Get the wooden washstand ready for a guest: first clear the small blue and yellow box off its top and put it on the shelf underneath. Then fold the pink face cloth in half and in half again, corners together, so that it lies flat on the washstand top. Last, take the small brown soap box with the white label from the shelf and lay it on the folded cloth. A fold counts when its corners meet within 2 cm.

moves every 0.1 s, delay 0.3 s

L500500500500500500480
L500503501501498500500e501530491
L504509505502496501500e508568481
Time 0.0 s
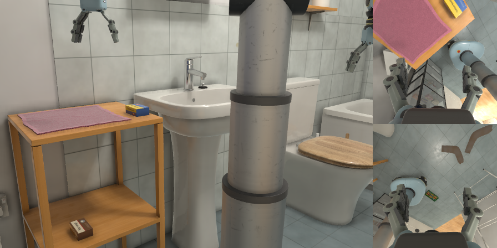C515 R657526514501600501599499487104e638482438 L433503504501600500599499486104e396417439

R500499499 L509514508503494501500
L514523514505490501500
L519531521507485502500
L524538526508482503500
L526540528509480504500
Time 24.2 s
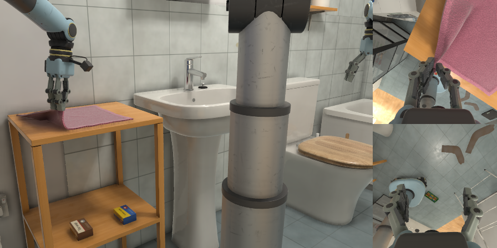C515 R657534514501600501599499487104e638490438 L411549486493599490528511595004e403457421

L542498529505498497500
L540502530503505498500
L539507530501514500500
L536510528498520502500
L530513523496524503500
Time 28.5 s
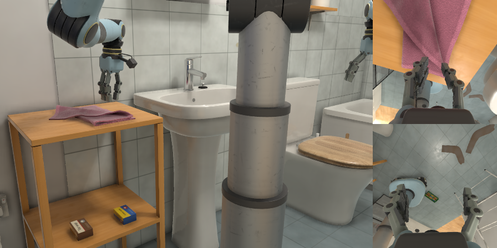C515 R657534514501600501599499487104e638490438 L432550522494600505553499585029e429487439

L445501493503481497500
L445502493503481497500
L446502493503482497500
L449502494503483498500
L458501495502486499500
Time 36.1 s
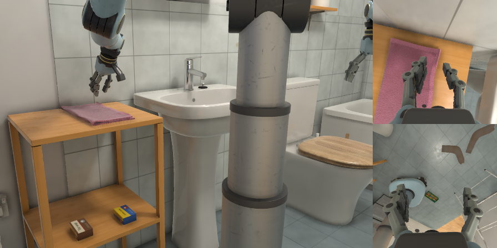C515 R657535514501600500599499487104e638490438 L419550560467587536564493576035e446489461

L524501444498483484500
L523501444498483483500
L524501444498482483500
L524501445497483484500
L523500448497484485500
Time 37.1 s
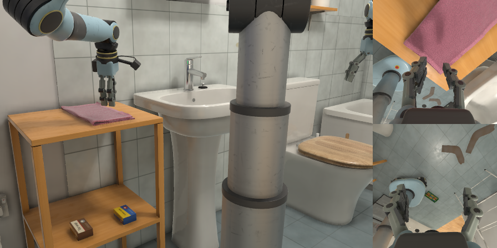C515 R657534514501600501599499487104e638490438 L441551509499598522509478597035e422483420

hold
hold
L500503500500494500500
L499506501500487500500
L499510501500479500500
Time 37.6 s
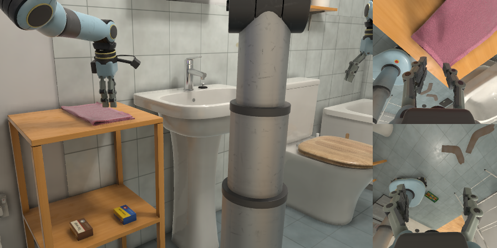C515 R657534514501600501599499487104e638490438 L441551508501598521506479598035e421482419

L498512502500473501500
L499514502500469501500
L499514502500469500500
L499516501500472500500
L499518500500477500500
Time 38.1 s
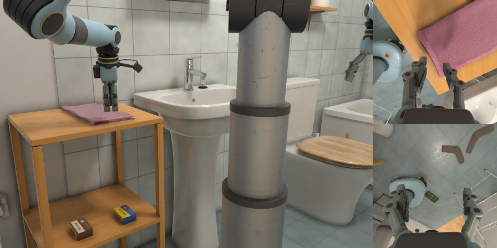C515 R657534514501600501599499487104e638490438 L441557509493598519465479591035e428488420

L499519500500486501500
L499517500501494501500
L500510499
L500504499500500500500
L500501500500500500503
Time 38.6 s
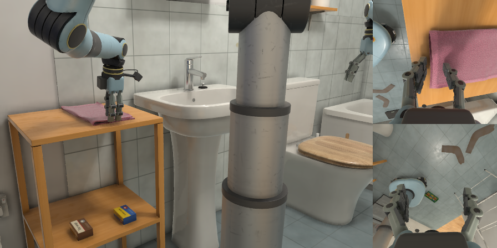C515 R657534514501600501599499487104e638490438 L440565509488598517441479578035e437494422

hold
hold
L500501499
hold
hold
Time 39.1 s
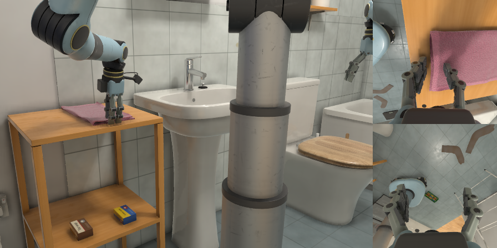C515 R657534514501600501599499487104e638490438 L440565509488598517441479578038e437494422

L499502501
L497502503500500500486
L496502505
L495502506500500500474
L495502506
L497500504500500500492
L498500502500500501494
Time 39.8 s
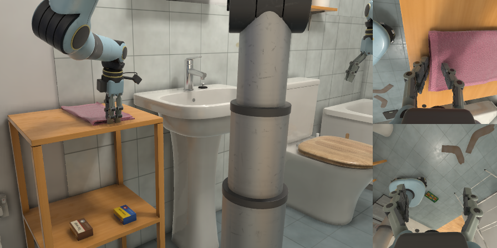C515 R657534514501600501599499487104e638490438 L439566510488598517441480578015e437494423

L498500502
hold
hold
hold
hold
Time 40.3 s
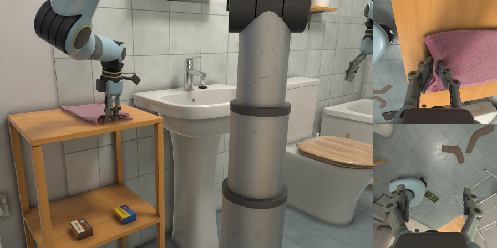C515 R657534514501600501599499487104e638490438 L438566512487598516441479578007e437494425

L496493504501500500500
L491485510502500500500
L486474516503500501500
L483467520503500501500
L481462523504500502500
L479462524504499502500
L477465526504499502500
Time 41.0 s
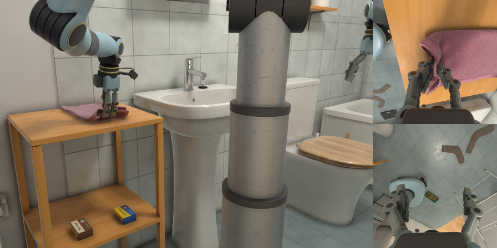C515 R657534514501600501599499487104e638490438 L433557517486597520441476577007e431490427

L475470528504499502500
L472477532505499502500
L471485534506499503500
L469497535506499503500
L470508534506500503500
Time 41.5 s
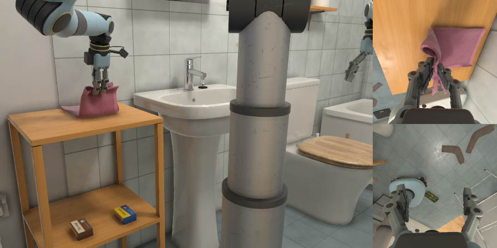C515 R657534514501600501599499487104e638490438 L423542529483595526441470575007e423483437

L471519533506500503500
L473526530506499503500
L476531527506499503500
L478531525505499503500
L482528520504500503500
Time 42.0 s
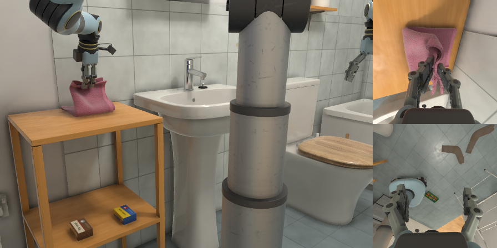C515 R657534514501600501599499487104e638490438 L408544547480592534441461571007e429483450

L487521515504500502500
L494513507
hold
hold
hold
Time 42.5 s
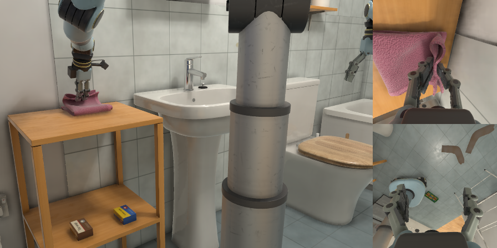C515 R657534514501600500599499487104e638490438 L399557558476588540442454567007e437481463

hold
hold
hold
L498504502
L497508503500500500525
L498507503
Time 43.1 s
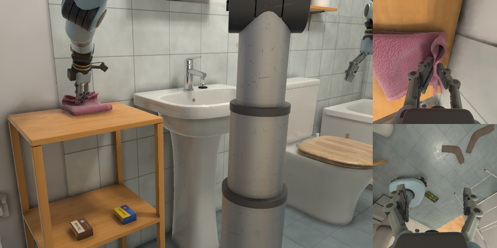C515 R657534514501600501599499487104e638490438 L399558558476588540442454567007e437482463

hold
hold
hold
hold
L499500501
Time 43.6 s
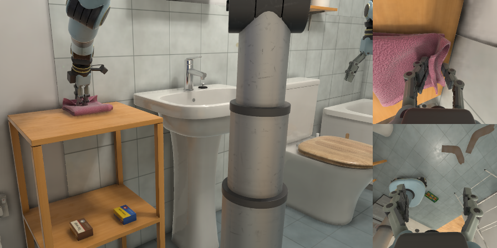C515 R657534514501600501599499487104e638490438 L398560559476588541442454567032e439480466

L496499503
L494498506
L493495509
L494491511
L498484511
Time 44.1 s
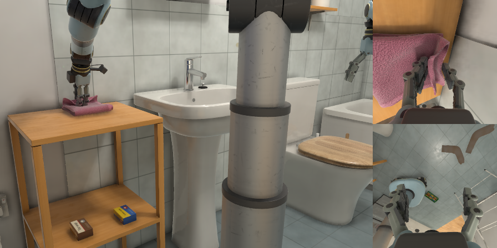C515 R657534514501600501599499487104e638490438 L397559560476588540442454567032e439479469

L502478511
L508472511
L510470510
L508479507
L504491503
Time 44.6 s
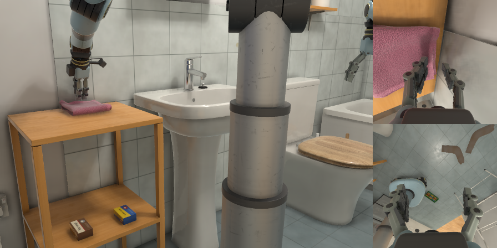C515 R657534514501600500599499487104e638490438 L397551566476588540442454567032e439476472

hold
L500500500
hold
hold
R500501500
R500503500e500503500 L500499500e499503499
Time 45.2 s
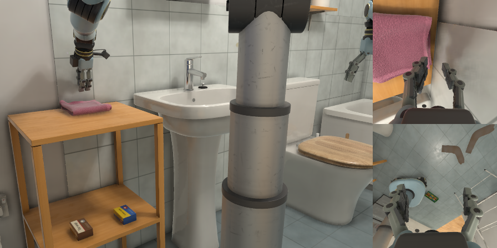C515 R657534514501600501599499487104e638490438 L399546567476588540442454567032e438476471

R500506500e500506500 Le498507497
R500508499e500509500 Le497510496
R500509499e500510500 Le496510496
R500511499e500512500 Le496512496
R500513500e500514500 Le495513496
R500515500e500516500 L500499500e494515496
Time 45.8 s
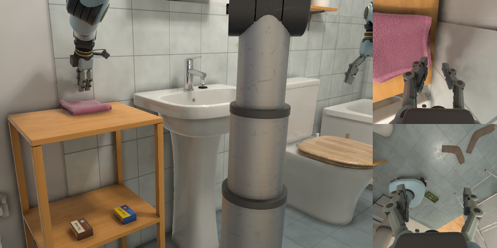C515 R657537514501600500599499487104e638493438 L399546567476588540442454567032e437479470

R500516500e500517500 Le494516496
R500517499e501518500 Le494517496
R500518499e501520500 Le493517496
R500520500e501521500 Le493518497
R500522500e500522500 L500499500e493518498
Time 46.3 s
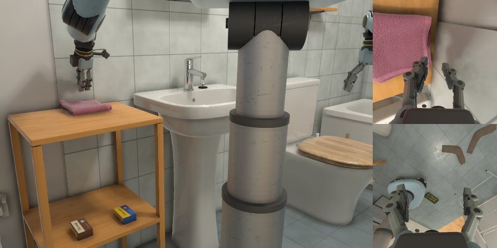C515 R657545514501600500599499487104e638501438 L399546567476588540442454567032e434487468

R500523500e500522500 Le493518498
R500523499e500523500 Le493517499
R500524499e500523500 Le493517499
R500524500e500523500 Le493517500
R500525500e500523500 L500499501e493517500
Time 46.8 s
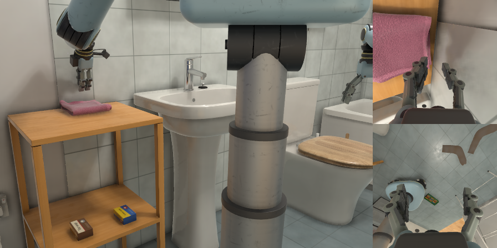C515 R657556514501600500599499487104e638512438 L399546567476588540442454567032e430496466

R500524500e500524500 Le494517501
R500523500e501524500 Le493517501
R500523500e501524500 Le493517501
R500522500e501524500 Le493516501
R500522500e501523500 Le494516502
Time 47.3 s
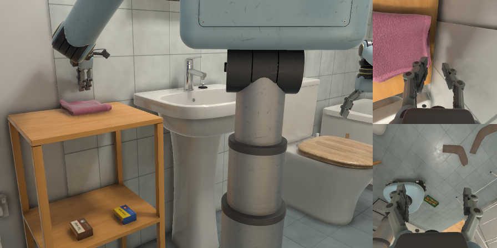C515 R657568514501600500599499487104e638523438 L399545567476588540442454567032e427504466

R500522499e501523500 Le494515502
R500521499e501523500 Le494515503
R500521499e502523500 Le494515503
R500520500e502523501 Le494515503
R500518500e502523501 L500500500e495515503
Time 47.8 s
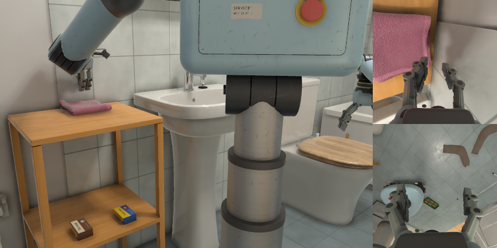C515 R657579514501600500599499487104e639535438 L399546567476588540442454567032e424512467

R501516500e503522501 Le495514504
R501515500e502519500 Le496512503
R500514500e501515500 L500500500e497510503
R500512500e501512500 Le498508503
R500510499e501511500 Le498507502
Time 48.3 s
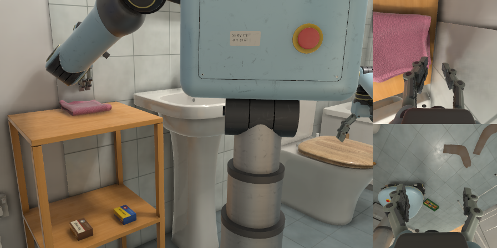C515 R657590514501600500599499487104e640546438 L399546567476588540442454567032e421519468

R500508500e501509500
R500506500e500507500
R500504500e500505500 L500501499
hold
hold
